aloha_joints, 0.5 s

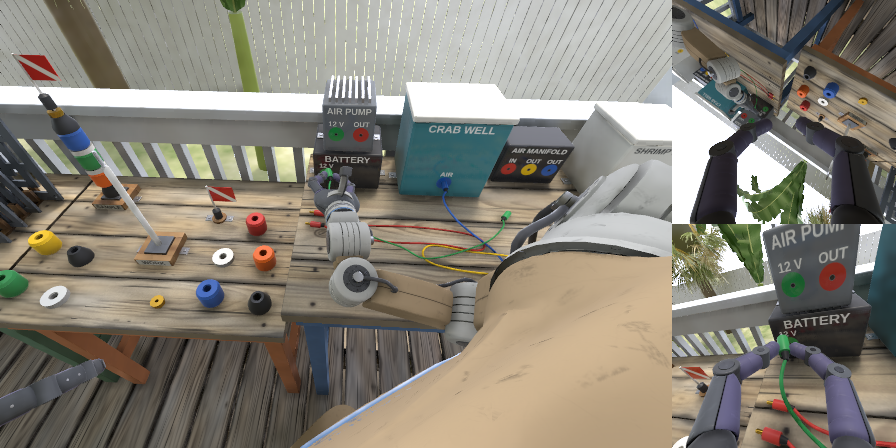R joints 7 16 -32 107 70 -32 99, 490 -407 939, 82 -54 -20, -58 -78 -25, 9, tips 0 -12 145, 0 13 146. L joints 81 54 -67 144 -55 -8 65, 314 82 1056, 26 -73 -63, 48 66 -57, 27, tips 0 22 146, 0 -21 146. Torso joints 511. Base. Head -42 48. Camera 78 -53 1379, 50 -45 -74, -67 -74 0
[1.414, 0.935, -1.169, 2.519, -0.964, -0.144, 1.141, 0.21, 0.000, 0.022, 0.146, 0.000, -0.021, 0.146, 0.116, 0.288, -0.557, 1.871, 1.215, -0.555, 1.728, 0.07, 0.000, -0.012, 0.145, 0.000, 0.013, 0.146, 0.511, 0.000, 0.000, 0.000, -0.735, 0.836]

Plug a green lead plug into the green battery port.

[1.413, 0.935, -1.169, 2.519, -0.963, -0.144, 1.139, 0.22, 0.000, 0.022, 0.146, 0.000, -0.022, 0.146, 0.158, 0.114, -0.485, 1.602, 1.169, -0.448, 2.149, 0.00, 0.000, 0.002, 0.139, 0.000, -0.004, 0.139, 0.511, 0.000, 0.000, 0.000, -0.735, 0.836]
